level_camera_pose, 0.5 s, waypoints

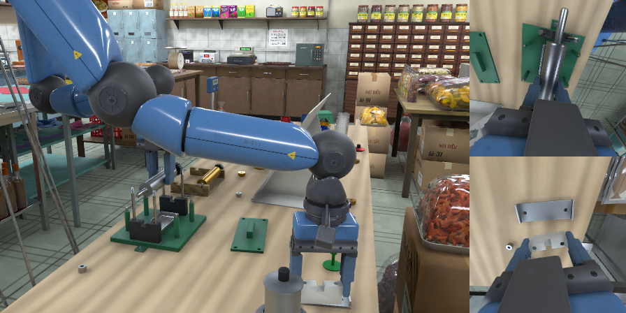R 142 393 593, 0 100 0, 100 0 -3, 71. L -171 321 923, 0 100 1, -96 -1 29, 31. Base. Camera 1273, 0 28 96, 100 -1 0
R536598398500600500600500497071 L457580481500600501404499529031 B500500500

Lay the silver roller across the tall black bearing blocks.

R535598398499600500600501497061 L457593481500600500404500528000
